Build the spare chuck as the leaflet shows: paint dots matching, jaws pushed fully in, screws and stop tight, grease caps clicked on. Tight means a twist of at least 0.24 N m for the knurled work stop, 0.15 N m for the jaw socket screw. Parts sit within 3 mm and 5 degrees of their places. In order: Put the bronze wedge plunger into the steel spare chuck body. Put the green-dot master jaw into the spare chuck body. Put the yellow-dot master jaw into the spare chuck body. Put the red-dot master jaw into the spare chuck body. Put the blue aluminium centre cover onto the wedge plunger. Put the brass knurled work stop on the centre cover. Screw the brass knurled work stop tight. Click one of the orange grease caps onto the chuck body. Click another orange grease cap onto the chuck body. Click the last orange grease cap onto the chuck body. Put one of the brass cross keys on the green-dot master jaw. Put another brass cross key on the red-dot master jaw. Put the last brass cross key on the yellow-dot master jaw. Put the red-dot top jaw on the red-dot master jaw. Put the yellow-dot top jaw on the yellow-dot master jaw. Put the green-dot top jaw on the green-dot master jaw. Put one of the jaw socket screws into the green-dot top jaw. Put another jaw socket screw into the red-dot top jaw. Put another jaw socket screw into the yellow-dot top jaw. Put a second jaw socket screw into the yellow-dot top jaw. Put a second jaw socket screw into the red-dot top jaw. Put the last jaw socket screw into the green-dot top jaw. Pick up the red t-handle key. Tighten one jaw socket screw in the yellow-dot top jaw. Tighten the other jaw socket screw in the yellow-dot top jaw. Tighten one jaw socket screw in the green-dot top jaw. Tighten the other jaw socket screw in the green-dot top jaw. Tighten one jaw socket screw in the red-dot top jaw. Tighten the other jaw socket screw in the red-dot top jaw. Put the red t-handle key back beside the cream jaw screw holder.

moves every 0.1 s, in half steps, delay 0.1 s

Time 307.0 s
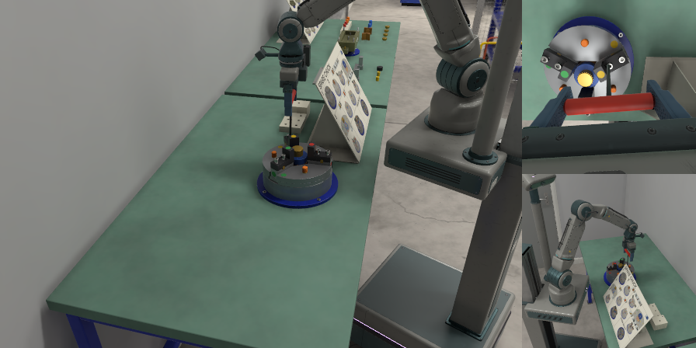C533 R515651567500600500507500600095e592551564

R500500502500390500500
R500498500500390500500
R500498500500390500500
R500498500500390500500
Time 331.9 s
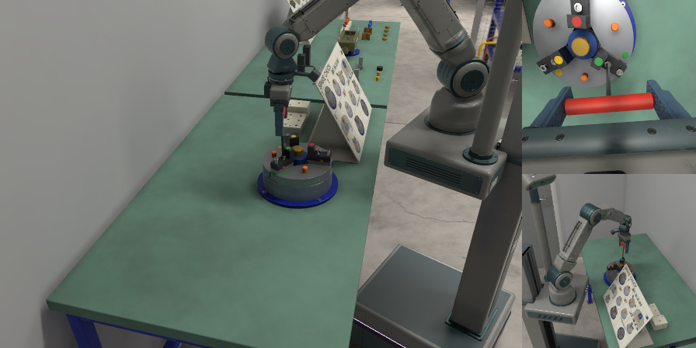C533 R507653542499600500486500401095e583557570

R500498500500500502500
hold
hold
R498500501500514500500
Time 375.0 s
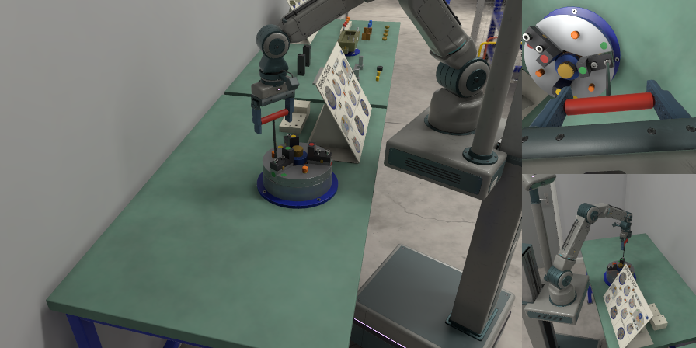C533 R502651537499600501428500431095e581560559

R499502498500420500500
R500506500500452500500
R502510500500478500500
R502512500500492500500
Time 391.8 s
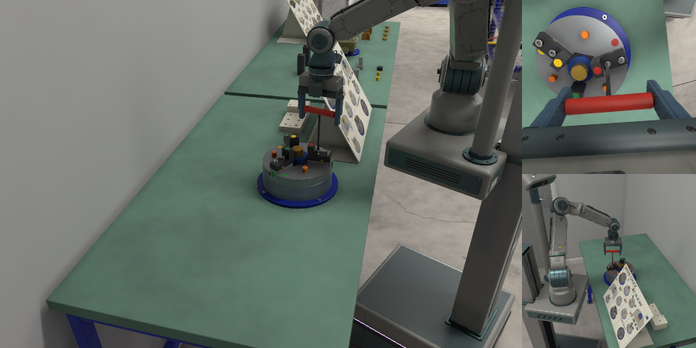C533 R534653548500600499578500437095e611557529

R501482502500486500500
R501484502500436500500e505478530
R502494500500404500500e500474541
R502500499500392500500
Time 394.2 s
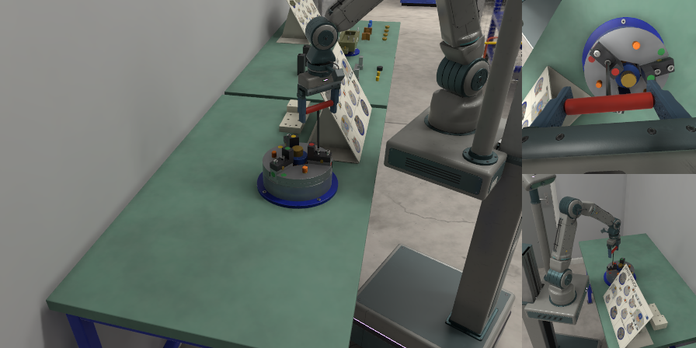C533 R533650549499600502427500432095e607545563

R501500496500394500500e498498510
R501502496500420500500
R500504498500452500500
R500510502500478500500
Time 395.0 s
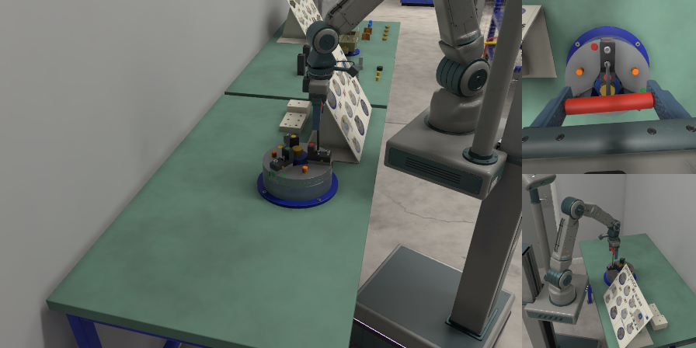C533 R533653548498600501482500402095e605545565

R500500502500516498500
R500500502500536498500
R501502502500566498500
R501500502500592500500
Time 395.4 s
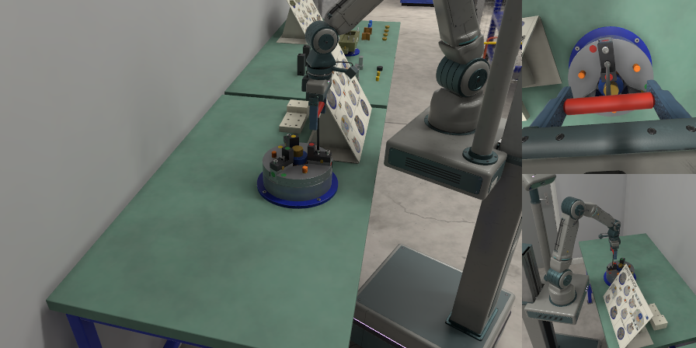C533 R532653548499600501455500411095e605545564

R501500502500602500500e505502481
R501500502500604498500
R503500503500604498500
R503500503500604500500
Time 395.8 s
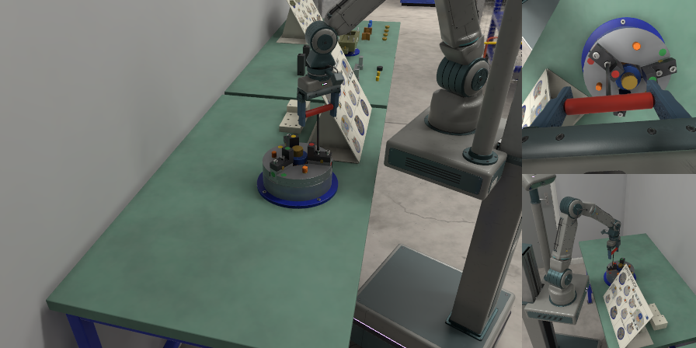C533 R533653549500600502409501459095e605545561

R505500503500606500500e505502481
R504500501500606500500
R504500501500604498500
R504500501500604498500
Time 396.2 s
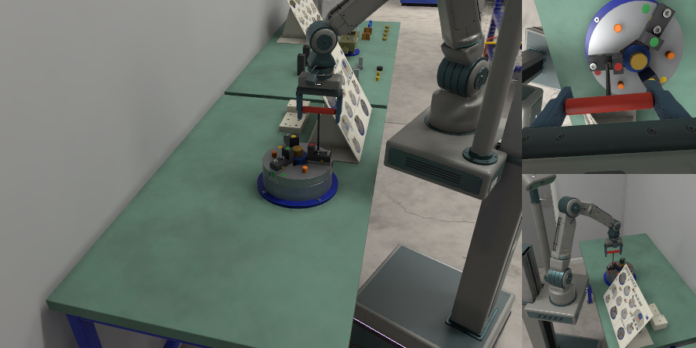C533 R533653549501600502411500545095e607546557

R504500499500604500500e506504477
R504500499500604500500
R505500497500606500500
R503500497500606500500e506506475
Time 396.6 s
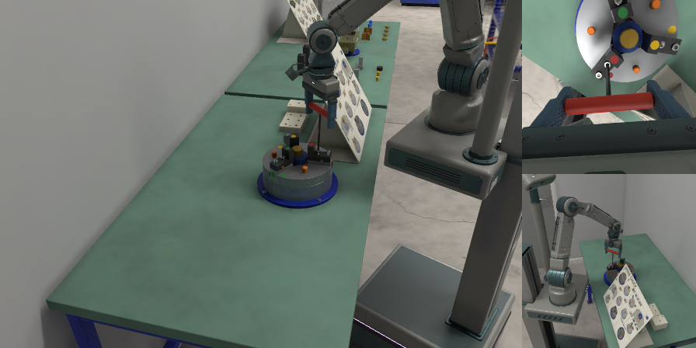C533 R534653549501600501470499595095e608547552

R503500497498604500500
R501500496498604500500
R501500496500604500500e506508468
R501500496500604500500
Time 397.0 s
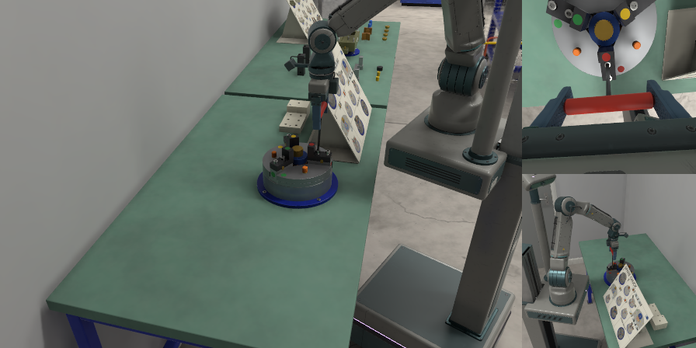C533 R535653549502600500538499592095e609548548

R499500496500604500500
R499500498500604500500e506514460
R499500498500604500500
R499500498500604500500
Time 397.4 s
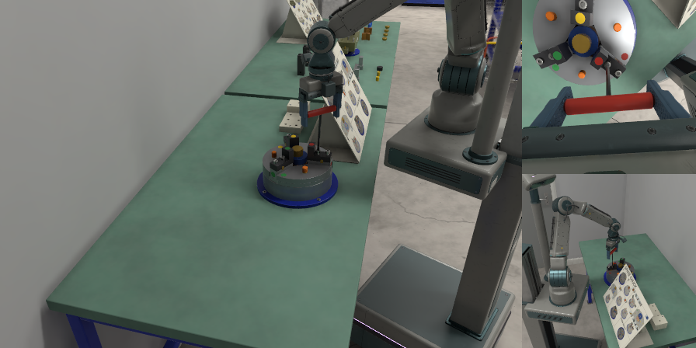C533 R534653548502600499593499538095e610551540

R499500498500606500500e508524452
R498500500502606500500
R498500500502604500500
R498498500500594500500
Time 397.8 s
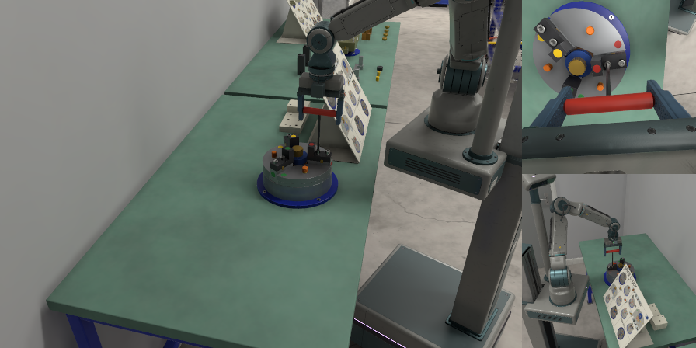C533 R534653547500600499587500451095e611557528

R500488502500544500500
R502480500500486500500
R504486501500436500500e505478528
R501496502500406500500e500474539
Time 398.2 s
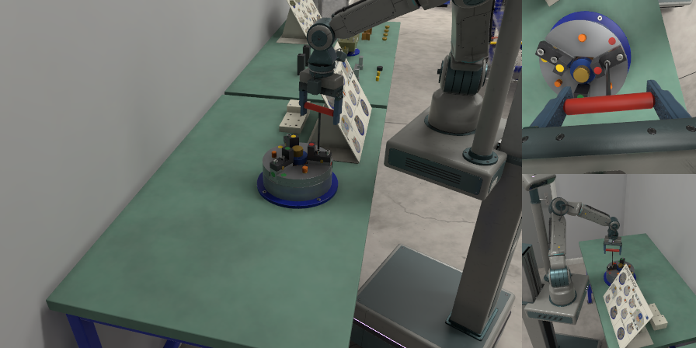C533 R534650548500600499588500453095e612556529

R502500500500392500500
R504498501500390500500
R503498503500390500500
R503498505500390500500e496482540
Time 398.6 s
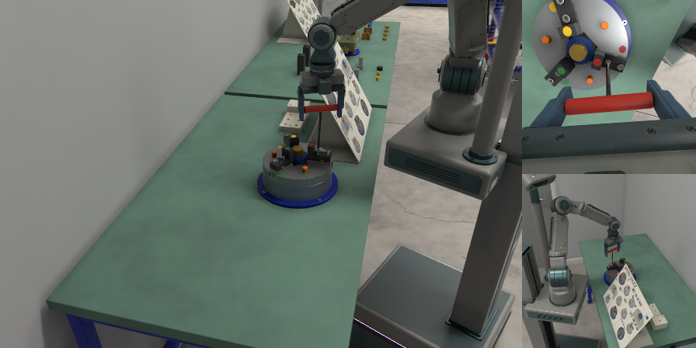C533 R534650548501600499595500533095e611550540

R501498504500390500500
R501500502500390500500
R501500504500390500500
R501500504500390500500e495492528
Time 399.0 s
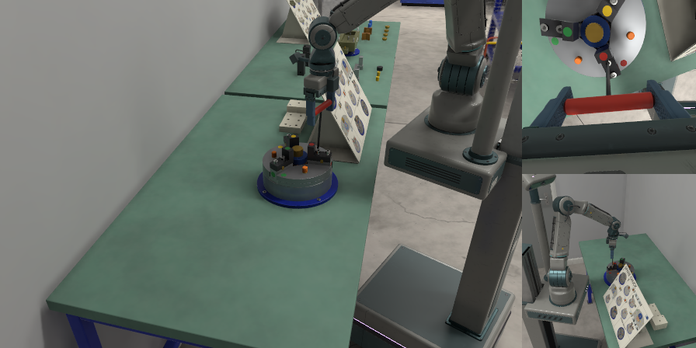C533 R535650548501600500549500587095e610548546

R499498504500390500500
R497498503500390500500
R497498503500390500500
R498500501500390500500e496496517
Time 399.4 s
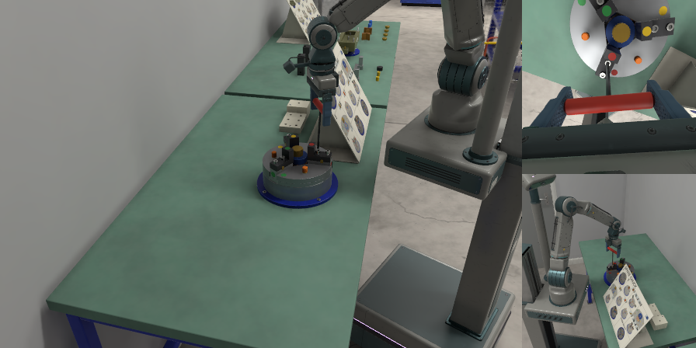C533 R534650549501600501458500591095e609546554

R498500501500390500500
R498500501500390500500
R498498501500390500500
R496498499500390500500e498498514
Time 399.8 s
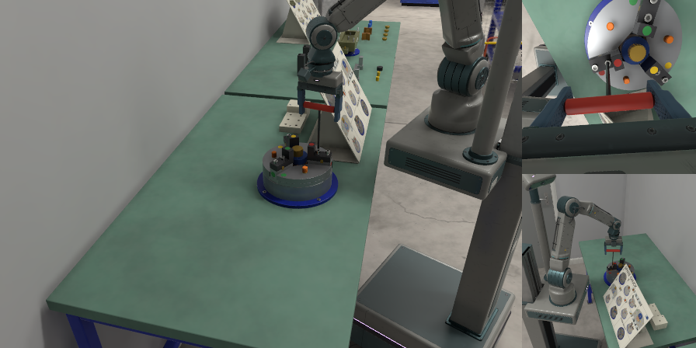C533 R533650550501600502405500530095e608545558

R497500497500390500500
R497500497500390500500
R498498500500390500500
R499498498500390500500
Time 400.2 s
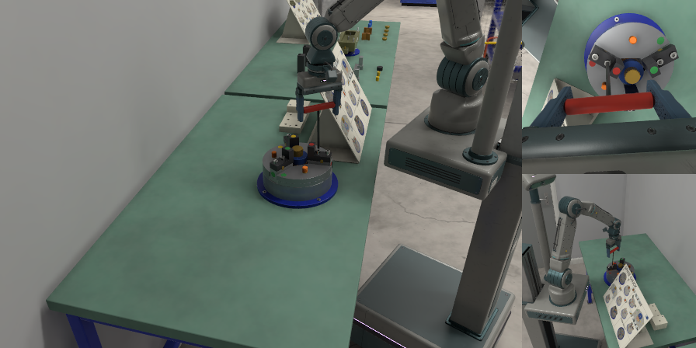C533 R533650549500600502409500458095e607545561

R501500496500390500500e499498510
R501500496500394500500
R500502498500420500500
R500504500498450500500
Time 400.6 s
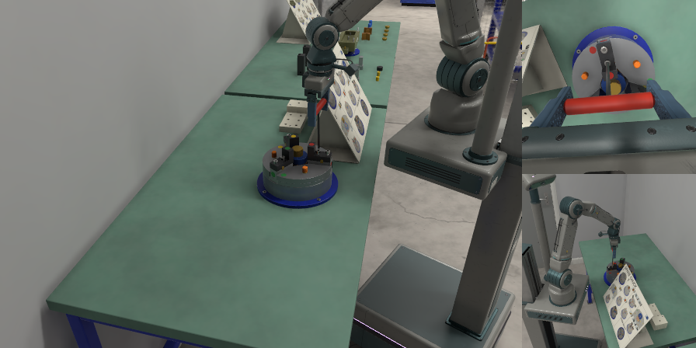C533 R533650548499600501471501404095e606545564

R500510500498476500500
R500514500
R500510500
hold
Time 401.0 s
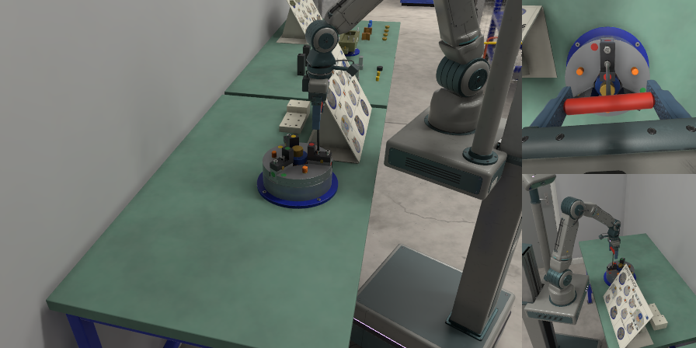C533 R533653548499600500481500402095e605545565

R502500500
hold
R502500500500502500500
R500500500500514498500
R500502502500534498500
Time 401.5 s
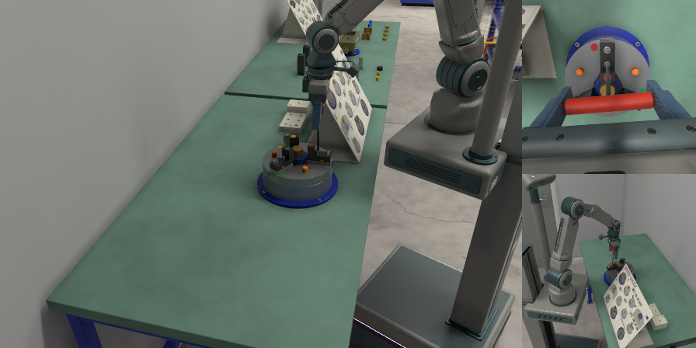C533 R533653548498600500479500402095e605545564

R501502502500566500500
R501502502500592500500e504502483
R501500502500602500500
R501500502500604498500
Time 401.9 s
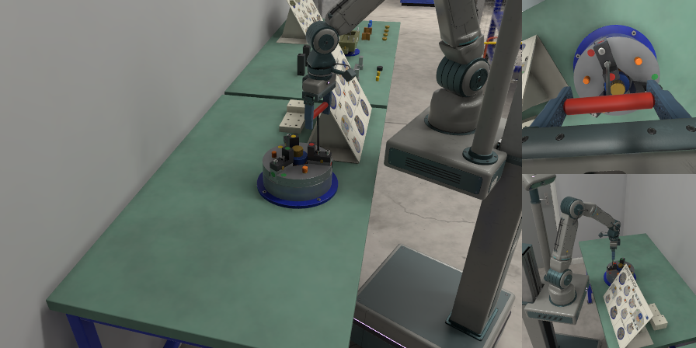C533 R533653549499600501439500421095e605545563

R503500503500604498500
R503500503500604500500e503502478
R504500501500606500500
R504500501500606498500
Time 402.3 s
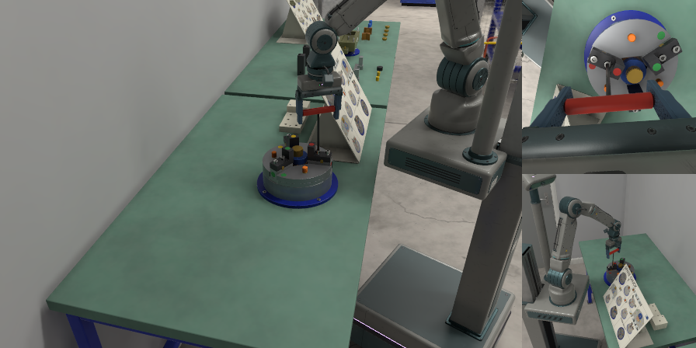C533 R533653549500600502400500497095e606546558

R504500501499604498500
R504500501498604500500e505504479
R506500500500604500500
R505500497500604500500
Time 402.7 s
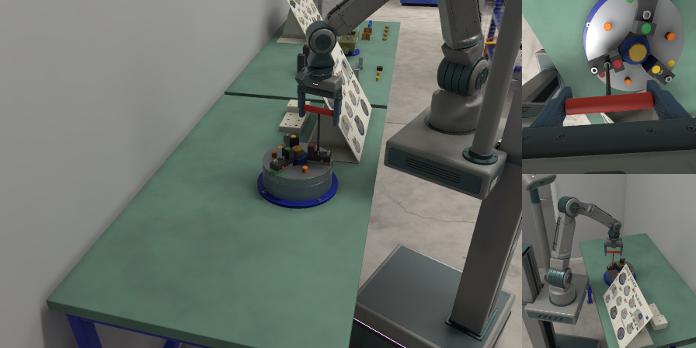C533 R534653550501600501422500562095e607546555

R505500497500604498500
R503500497498606500500e505508472
R503500497500606500500
R501500496500604500500
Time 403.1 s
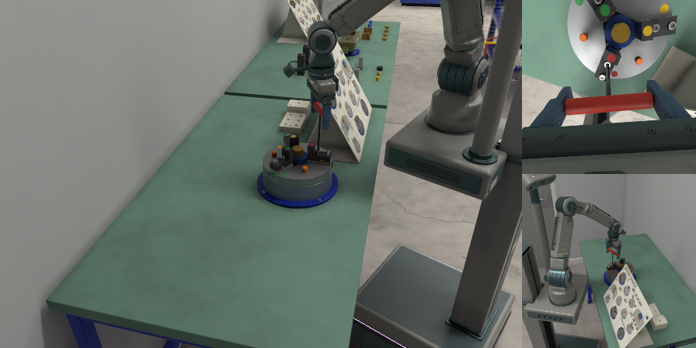C533 R534653549501600500500500600095e609548548

R501500496498604500500e505510470
R501500496498604500500
R501500496500604500500
R499500496500604500500e506516458
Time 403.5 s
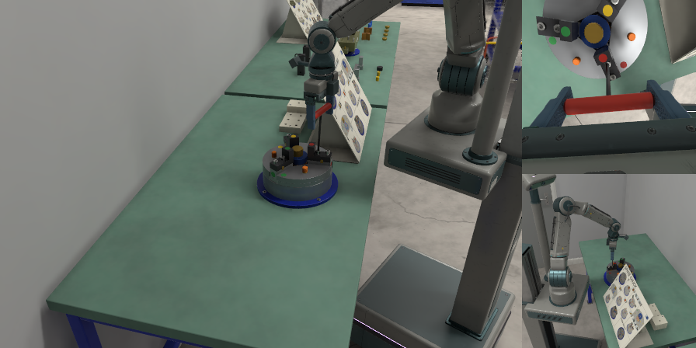C533 R535653548502600500571499571095e610551541

R499500498500606500500
R499500498500606500500
R498498500500604500500e504526452
R498498500502604500500
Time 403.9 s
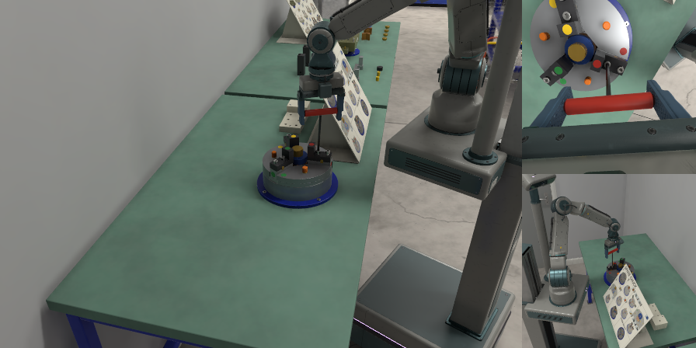C533 R534653548501600498600499498095e611555531

R498500500502604500500
R498498500502594500500
R500490502500544500500
R500482500500486498500
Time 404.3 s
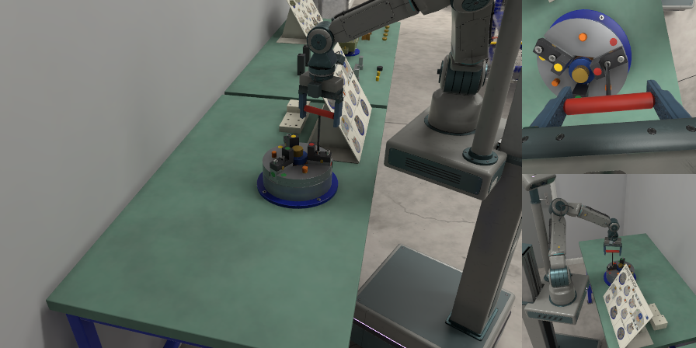C533 R534653547499600499578500437095e611560524

R504484501500436500500
R503494503500406500500e503468544
R504498501500392500500
R502500500500390500500
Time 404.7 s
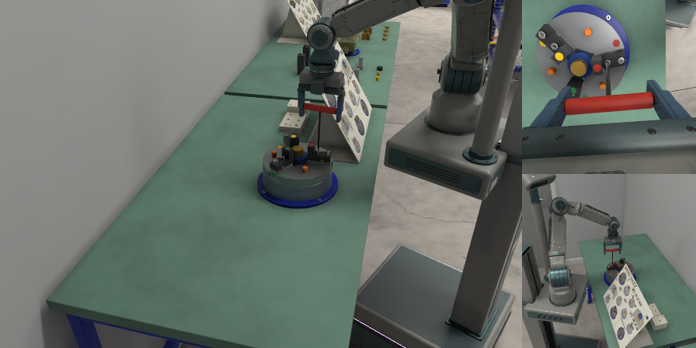C533 R534650548500600499598500481095e612554532

R503500503500390500500e496476547
R503498505500390500500
R501498502500390500500
R501498504500390500500e495486538
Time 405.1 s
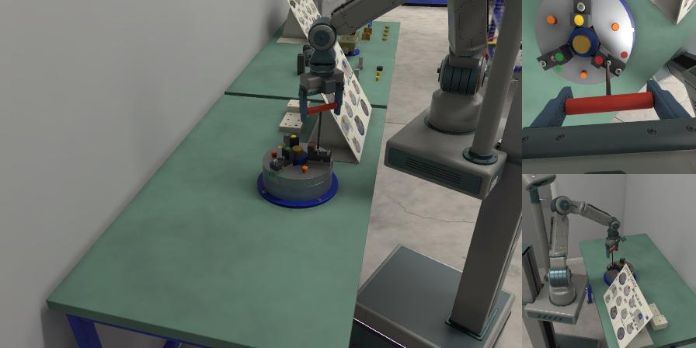C533 R535650548501600499586500551095e611550540

R501498504500390500500
R501500502500390500500
R499500504500390500500
R497500505500390500500e494494523
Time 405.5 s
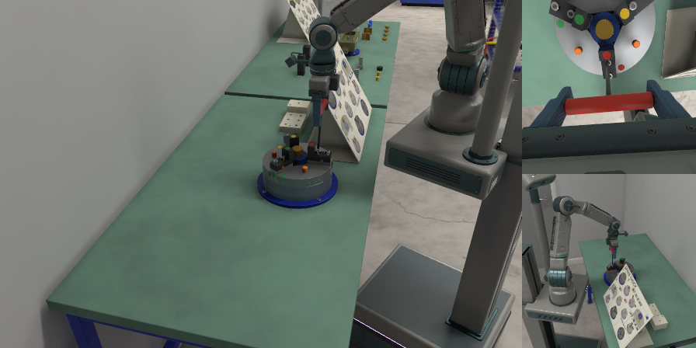C533 R535650549501600500509500600095e610547550

R497498503500390500500
R498498501500390500500
R498498501500390500500
R498500501500390500500e496498517
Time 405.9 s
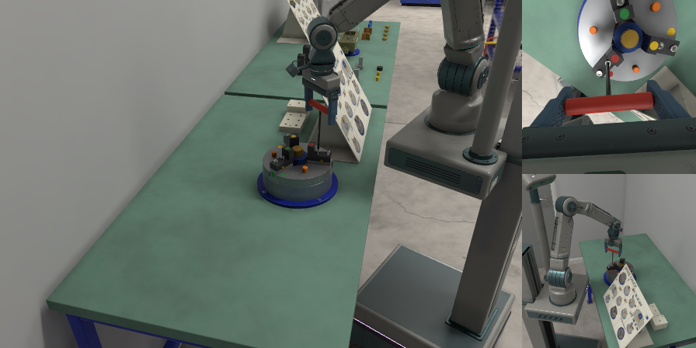C533 R534650549501600501432500574095e608546556

R498500501500390500500
R496500499500390500500
R496498499500390500500
R497498497500390500500e498498514
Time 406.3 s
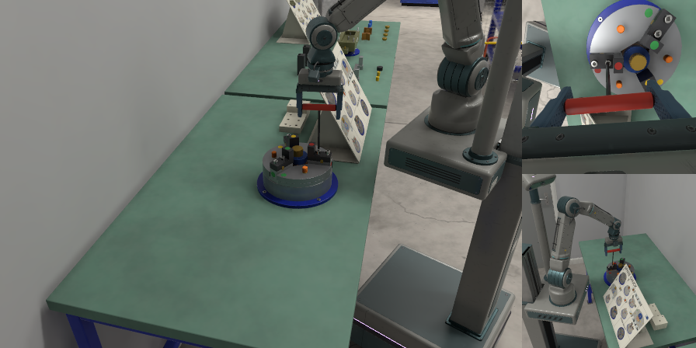C533 R533650549500600501400500499095e607545560

R499498498500390502500
R499500498500388502500
R500500498500388500500
R501500496500394500500e498498510
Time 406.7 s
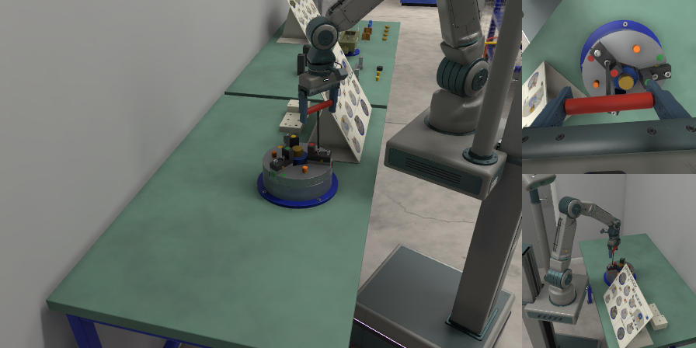C533 R533650549499600501434500425095e607545563

R501502496500422500500
R500504498500452500500
R500510500500476500500
R500514500
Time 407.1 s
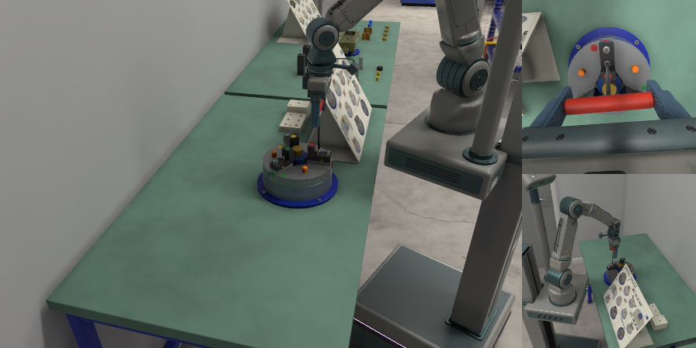C533 R533651548499600500480500402095e606545564

R500510500
hold
hold
hold
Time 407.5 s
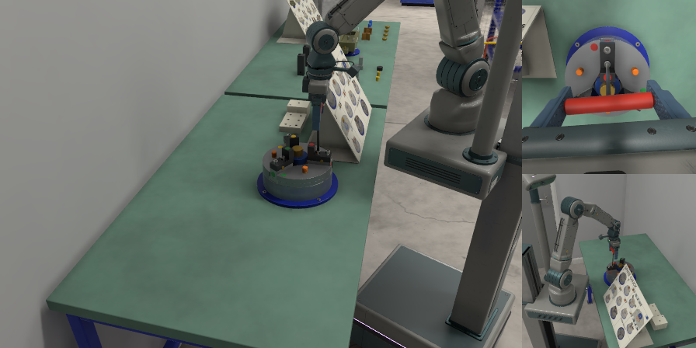C533 R533653548499600500481500402095e605545564

R502496500
R502492500500504500500
R501494502500522498500
R500498502500540500500
R498504500500530500500
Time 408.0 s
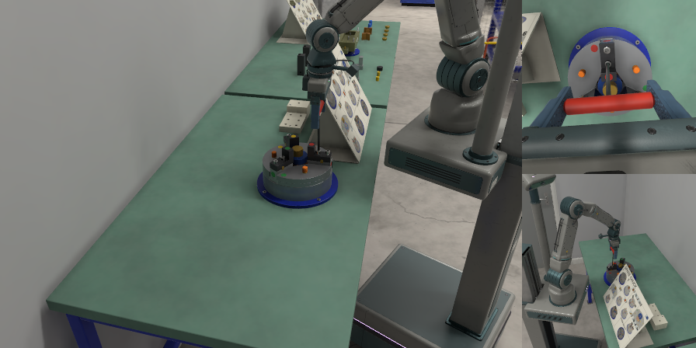C533 R533652548499600501466500406095e606545563

R500506500
hold
hold
R502492500
R502482500
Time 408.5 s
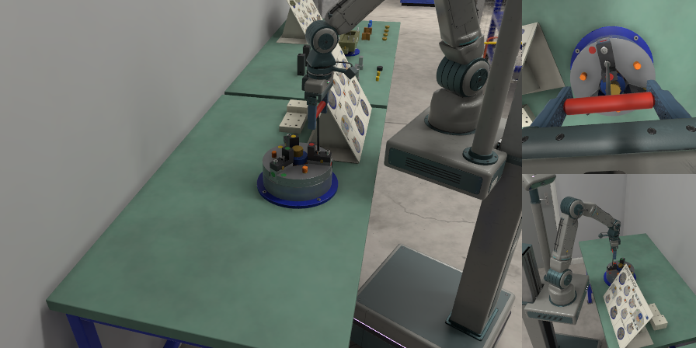C533 R533652548499600501462500408095e605545563

R502484500
hold
hold
R498502500500488500500
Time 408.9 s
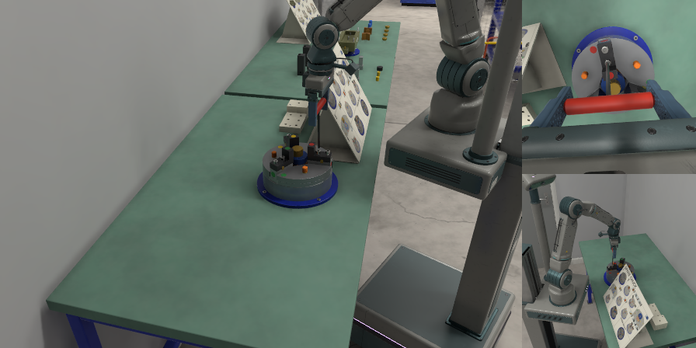C533 R533650548499600501462500408095e607545564

R500504500500474500500
R500506500500466500500
R500510500500466500500
R500512502500478502500
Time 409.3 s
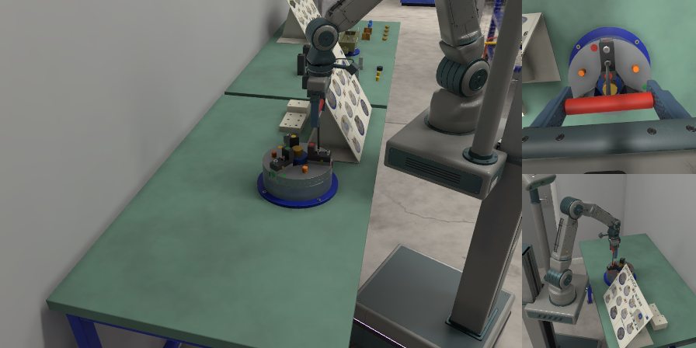C533 R533651548499600501480500402095e605545565

R500512500
hold
hold
hold
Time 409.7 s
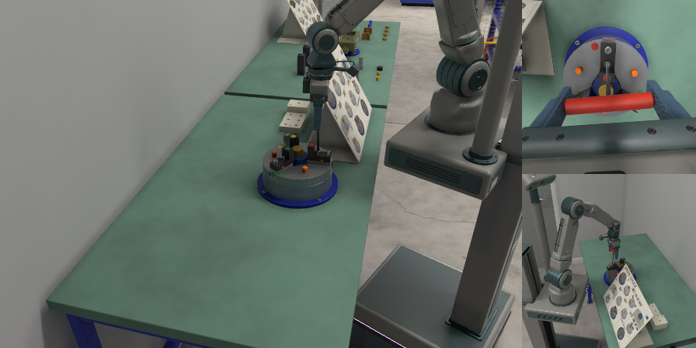C533 R533653548498600500487500401095e605545565

R500500502500514500500
R500500502500534500500e501502488
R501500502502566500500
R501500502502592500500
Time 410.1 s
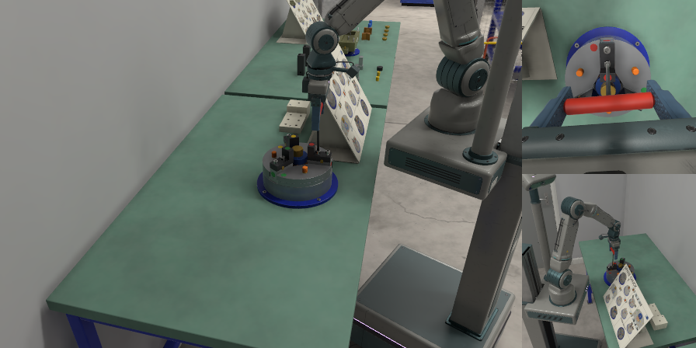C533 R533653548499600500469499405095e605545563

R501500504500604498500
R501500504500606498500e501504480
R503500503500606498500
R504500501500606500500
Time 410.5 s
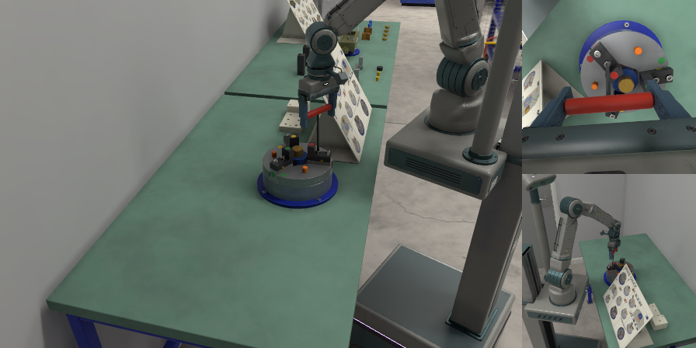C533 R533653549499600501411500455095e606546559

R504500501500606500500e505502479
R504498501500606500500
R504498499500606500500
R504498501498606500500e503504478
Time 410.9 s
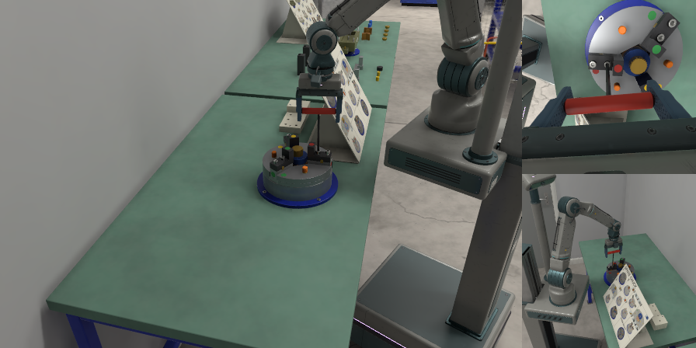C533 R533653549500600502406499533095e607546555

R504498501498606500500
R504498499500606500500
R505498497500606500500e506506475
R503498497498606500500
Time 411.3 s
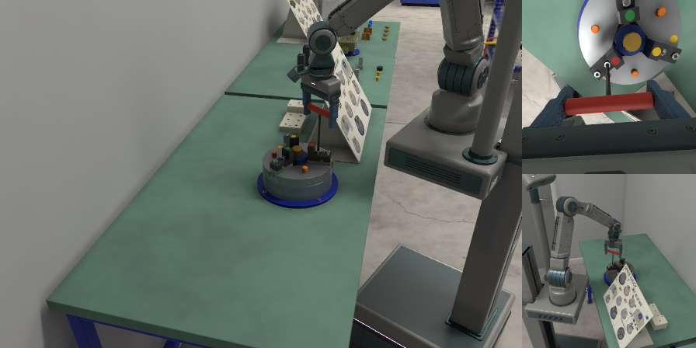C533 R534653549501600501449499586095e608547551

R503498497500604500500
R501498496500604500500e506510468
R501498496500606500500
R501498496500606502500e507514463
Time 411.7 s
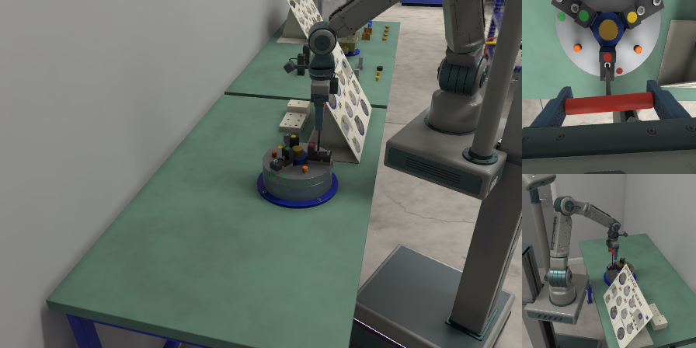C533 R535653549502600501526499597095e609549545

R501500496500606502500
R499500498500606502500
R497500497500606500500e505522456
R497498497500606500500
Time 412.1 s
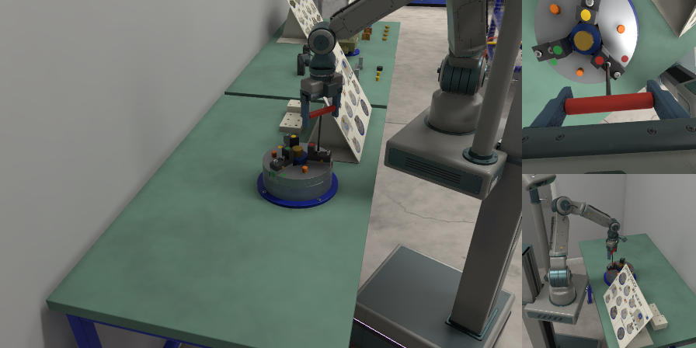C533 R535653548501600500588499548095e610552537

R497500497501606502500e505530448
R498500500501606502500
R498500501500606502500
R498498501500596500500e500536452
